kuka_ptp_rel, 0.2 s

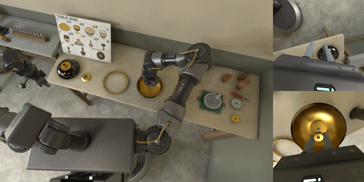R joints 102 33 -122 119 -63 -3 -151, 444 -246 107, -1 0 -100, -61 -79 1, 30. L joints 115 62 -121 122 -76 5 102, 417 415 182, 0 0 -100, 71 71 0, 31. Torso joints 745. Base. Camera 22 -217 1098, 35 5 -93, 2 -100 -5

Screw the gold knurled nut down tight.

R: PTP_REL {A1 -2.48, A2 -0.20, A3 -0.51, A4 -1.30, A5 1.14, A6 -2.20, A7 -1.12}
R: GRIP(0.0)
